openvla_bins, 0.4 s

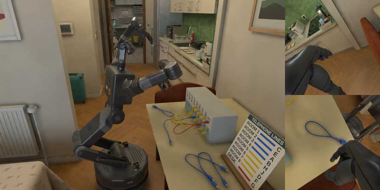R 211 -47 1604, 56 61 56, -65 74 -16, 14, tips 15 27 124, 15 67 126, 6 44 74, -10 40 66, -21 39 59. L 35 -492 1841, 2 92 40, -93 16 -34, 96, tips 15 12 123, 21 -106 124, 4 -106 125, -13 -107 122, -28 -104 102. Base. Camera 1557, -2 -92 -40

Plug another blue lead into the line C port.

81 157 134 127 67 205 36 128 128 128 128 128 128 128 128 128 128 128 128 128 128 128 128 128 128 128 128 128 255 128 128 128 128 128 128 128 128 128 128 128 128 128 128 128 128 128 128
